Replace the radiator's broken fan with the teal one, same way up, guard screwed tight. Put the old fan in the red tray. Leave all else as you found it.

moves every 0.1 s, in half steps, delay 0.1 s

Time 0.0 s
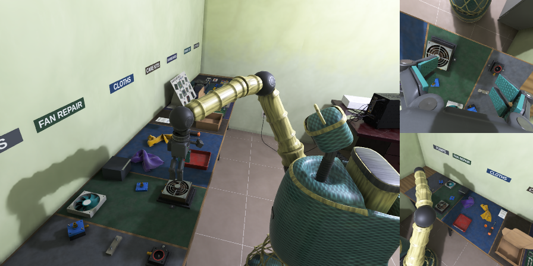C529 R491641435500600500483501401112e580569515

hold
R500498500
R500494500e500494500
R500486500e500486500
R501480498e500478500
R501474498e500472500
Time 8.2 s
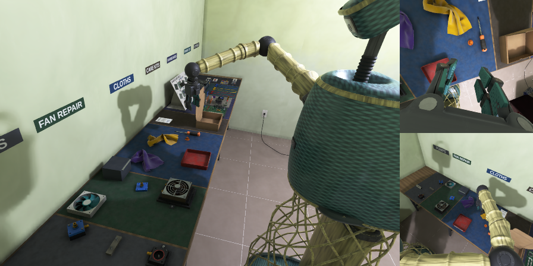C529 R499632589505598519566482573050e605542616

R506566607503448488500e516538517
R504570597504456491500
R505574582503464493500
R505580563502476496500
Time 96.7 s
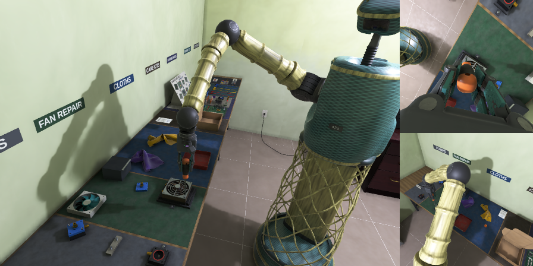C529 R496649455500600500400500494031e536520544

R503500499500496500500
R500498500500496500500
R500498500500494500500
R502498501500494500500
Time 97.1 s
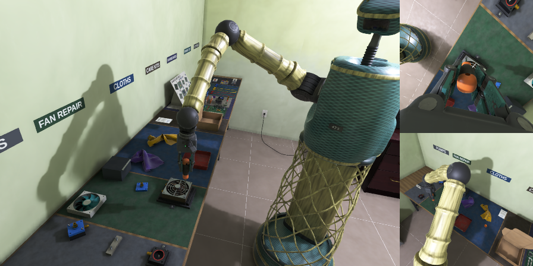C529 R496649455500600500400500490031e536520544

R503500499500496500500
R503500499500496500500
R503498499500494500500
R502498501500494500500e497504505
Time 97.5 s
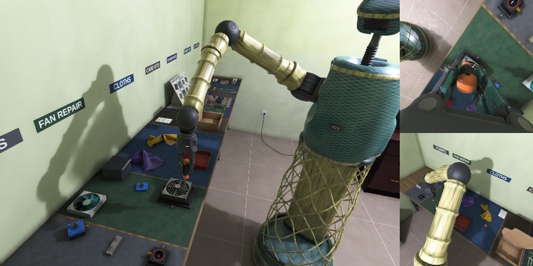C529 R496649455500600500401500486031e535520544

R500498500500496500500e497504505
R500500500500496500500e498504504
R503500499500494500500e499502502
R503500499501494503500e499502502
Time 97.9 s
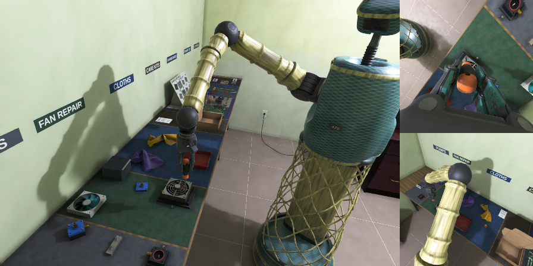C529 R496649455500600500402500483031e535521545

R503498499501494503500e499502502
R503498499500494500500e499502502
hold
R501498498500496500500
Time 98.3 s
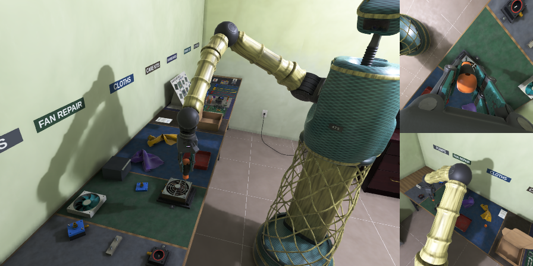C529 R496649455500600500402500478031e535522546

R503500499500494500500
R503500499
R502502501500498500500
R500504500
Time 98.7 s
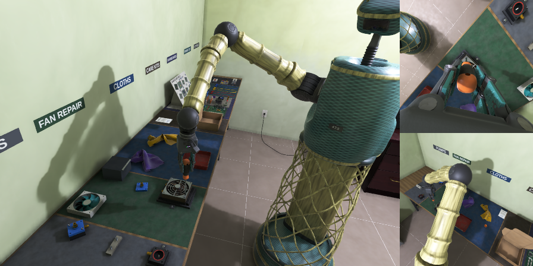C529 R496650455500600500403500476031e535522546

R501506498
R503506499
R503504499
R502504501
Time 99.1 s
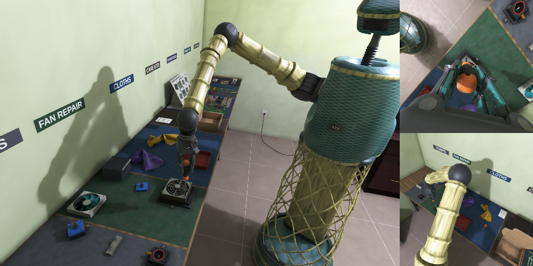C529 R496651455500600500403500475031e534523545

R500504500
R501506498
R501506498
R503498499
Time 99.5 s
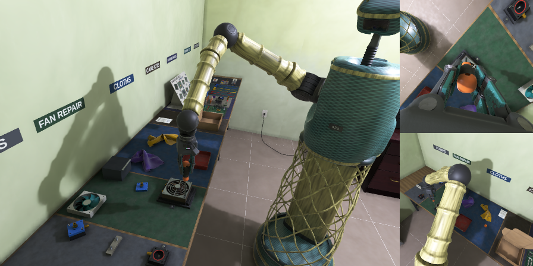C529 R496652455500600500403500475031e534523544

hold
hold
hold
hold
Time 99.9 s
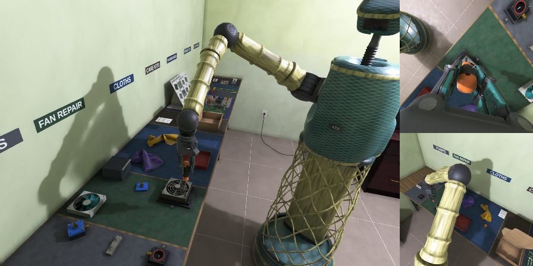C529 R496652455500600500403500475031e534523544

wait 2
R500496500
R497496501
R497496501
R497500501
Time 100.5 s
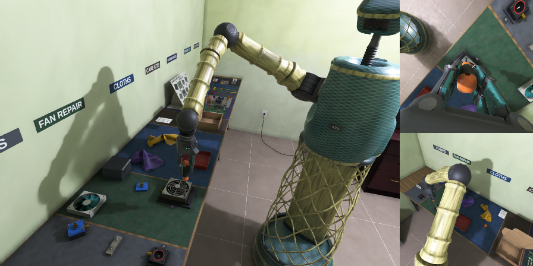C529 R496652455500600500403500475031e534523545

R500502500
R503506499
R503506499
R503504499
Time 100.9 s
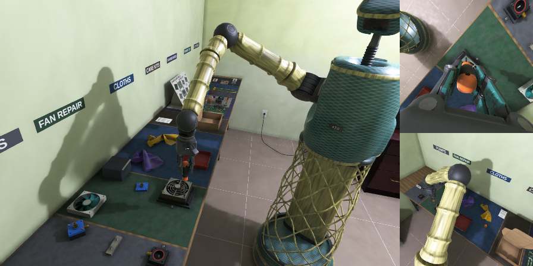C529 R496653455500600500403500475031e534523544

hold
hold
R500504500
hold
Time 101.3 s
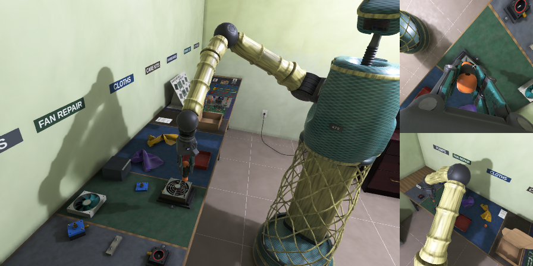C529 R496653455499600500403500475031e534523544

hold
R500506500498492499500
R500506500500454500500e489522519
R500506500500414500500
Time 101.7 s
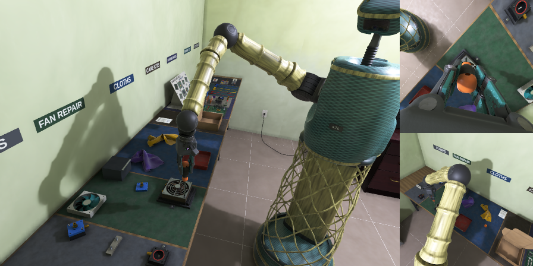C529 R496653455500600500405500469031e534523544

R500506500498394499500e481540535
R500506500498390499500e481542535
R500506500498390499500e483540532
R501506498500388500500e484538528
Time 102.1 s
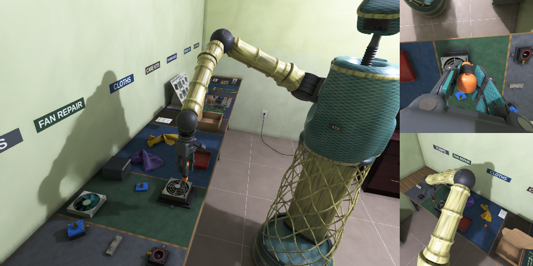C529 R496653455500600500453500412031e531530550

R501504498499390502500
R503504499499390502500e490530522
R503504499499390502500
R503504499500392500500e490530520
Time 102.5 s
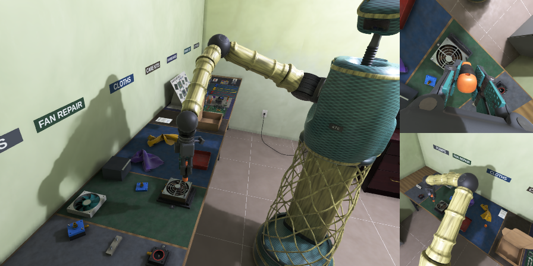C529 R496653455500600500532501405031e528537555

R500504500500394500500
R502504501498394499500e492528521
R502504501500394500500
R502504501500396500500e493526514
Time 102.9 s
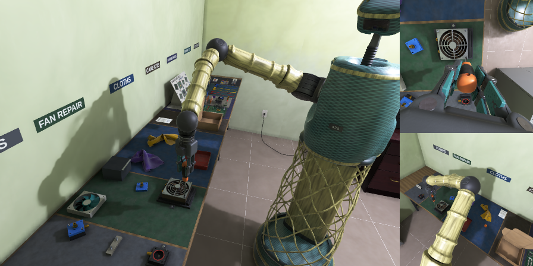C529 R496653454500600500590500456031e526542558

R502504501500396500500
R502504501500396500500e495522515
R504504502499394502500
R501504503500394500500e496520513
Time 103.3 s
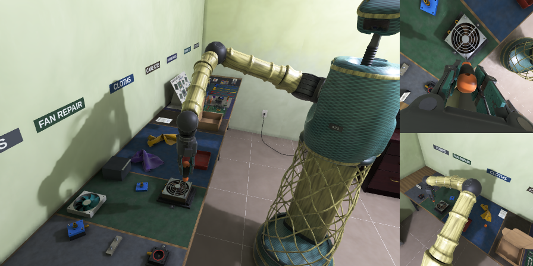C529 R496653455500600500595500531031e525546561

R501504503500396500500
R499504502500394500500e497520512
R501504503500394500500
R501504503500394500500e497518512
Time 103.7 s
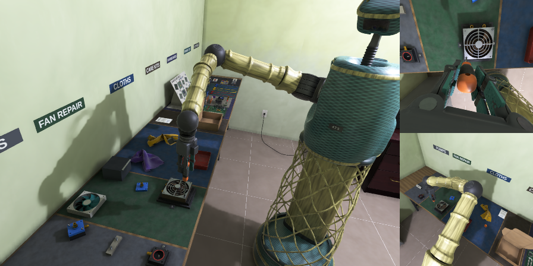C529 R496653455500600500545500589031e525549563

R499504502500396500500
R499504502500408500500
R500504500500446500500e498510504
hold
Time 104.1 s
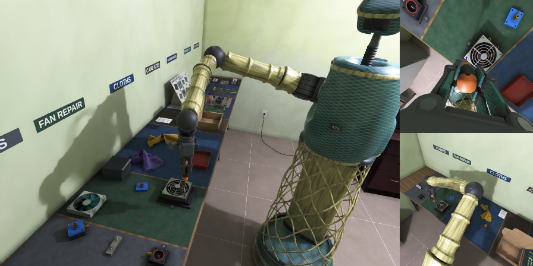C529 R496653455500600500478500598031e524552565

hold
R502494501
R502488501500508500500
R501486498500544500500
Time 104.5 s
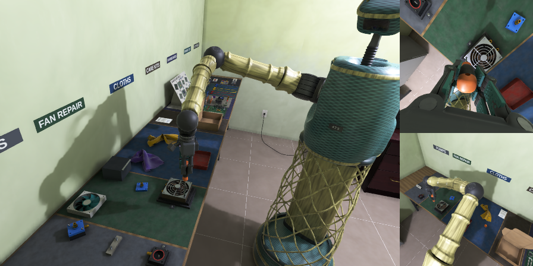C529 R496652455500600500476500597031e524553565

R501492498500582500500e502490496
R504498497500600500500e502490492
R504500497500604500500
R502498496500604500500e503486490
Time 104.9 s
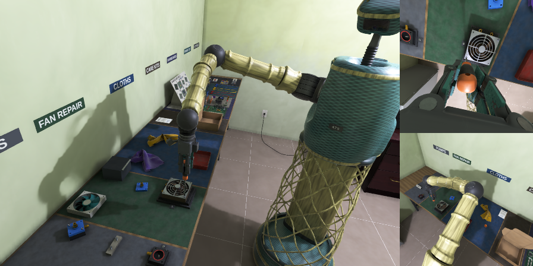C529 R496651455500600500534500594031e525550565

R501496498500604500500
R501498498500604500500e503486490
R499498497500604500500
R499498497500604500500e503484488
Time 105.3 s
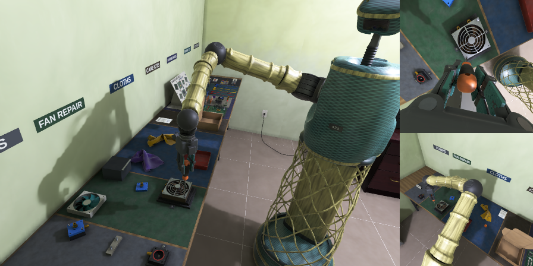C529 R496651455500600500590500543031e525547563

R501498498500606500500
R501498498498604499500e504484491
R500498500498604499500
R500498500500604500500e505482489
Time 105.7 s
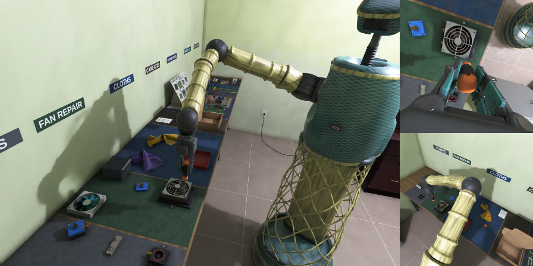C529 R496651454500600500594500467031e526543560

R500498500500606500500
R500498500501606498500e507478486
R500498500500604500500
R502500501500604500500e508476484
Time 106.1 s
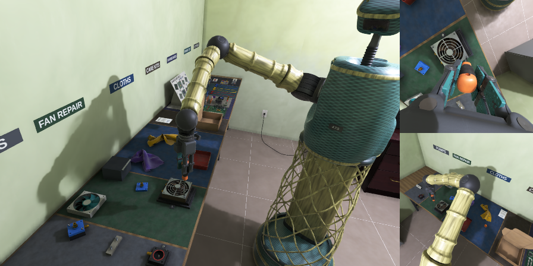C529 R495651455500600500544500410031e528538557

R502498501500606500500
R502498501498608499500e510474485
R500496500500608500500
R502498501500608500500e512470479
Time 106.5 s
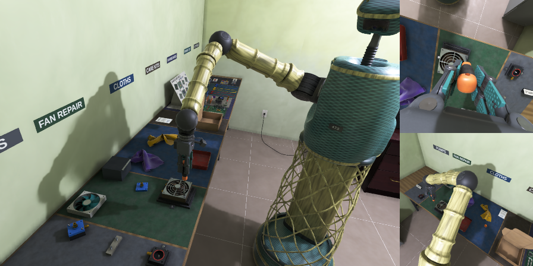C529 R495651455500600500467500406031e530533554

R502498501500610500500
R504498502498610499500e516466472
R503496499500598500500
R502498501500560500500e509482482
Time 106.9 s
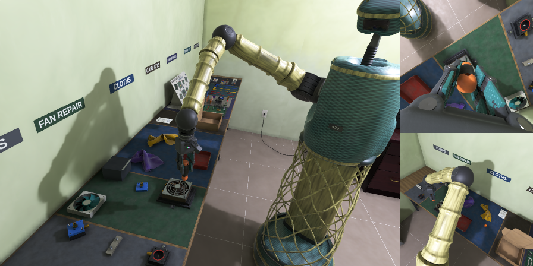C529 R495651455500600500409500459031e533525548

R501498498500522500500
R502500501
hold
hold
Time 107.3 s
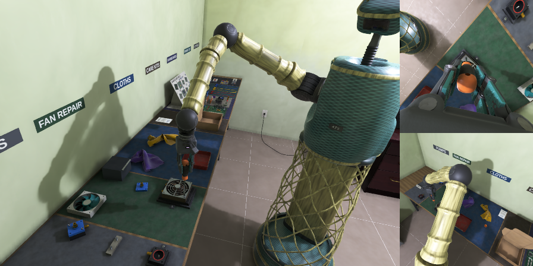C529 R495651455500600500403500475031e534523546

hold
R504498500
R504500500
R503508499
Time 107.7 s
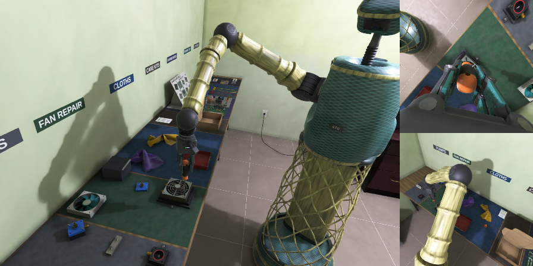C529 R496651455500600500403500475031e534523546

R501514498500492500500
R501510498500456500500e490522511
R501504498500414500500e484534528
R500504500500394500500
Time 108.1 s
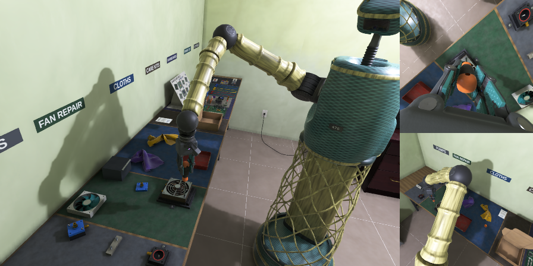C529 R496653455499600501411500455031e533525546

R498504499498390499500e482540533
R499504497500390500500e482542533
R501504498500388500500
R501504498497390501500e488532525
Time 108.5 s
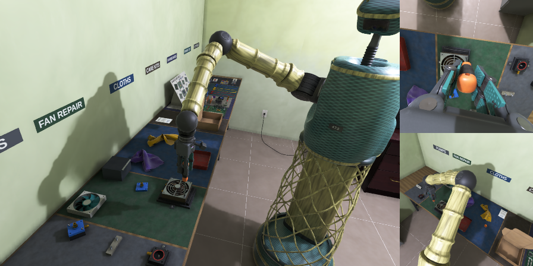C529 R496653455500600501471501404031e530532552

R501504498497394501500
R503504499497394501500e490532522
R502504496500394500500
R502504496500392500500e490530520
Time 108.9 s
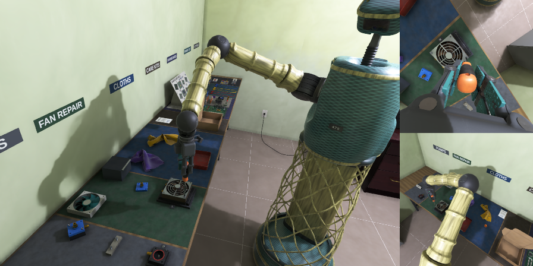C529 R496653454500600501548501412031e528538556

R503504499497394501500
R504504502497394501500e493526523
R504504500498394499500
R503504499498394499500e495522515
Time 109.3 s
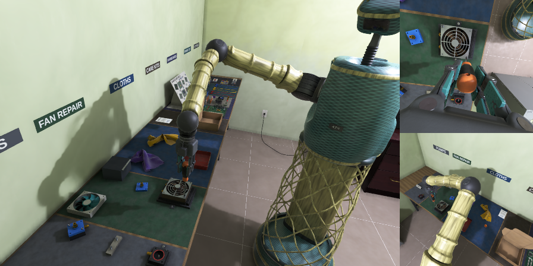C529 R496653454499600500596501471031e526543559

R503504499500394500500e495524515
R502502501500394500500
R502502501498392499500e495522515
R502502501498394499500
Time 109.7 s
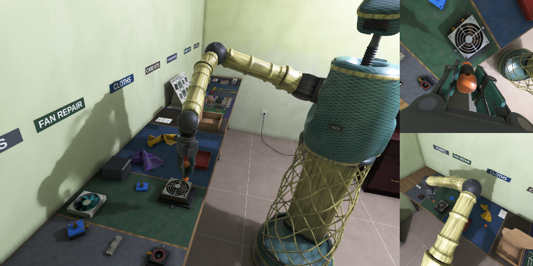C529 R496653454500600501588500547031e525547561

R504502502500396500500e496520513
R504502502500394500500
R501502503500394500500
R501502503500394500500e497516510
